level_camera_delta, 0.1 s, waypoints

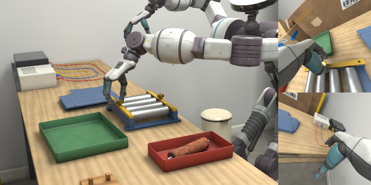R -18 341 2271, 1 100 0, -100 1 10, 119, tips 21 -14 152, 30 130 154, 6 130 155. L -116 484 1542, 1 100 -2, 76 0 65, 28, tips 22 -33 153, 34 -80 154, 9 -82 154. Base. Camera 575, -1 29 96, 100 4 0

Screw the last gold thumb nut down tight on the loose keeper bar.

R502498497501498500500t500500500 L530501494501501501499t499498499i500498500m500501499 B500500501
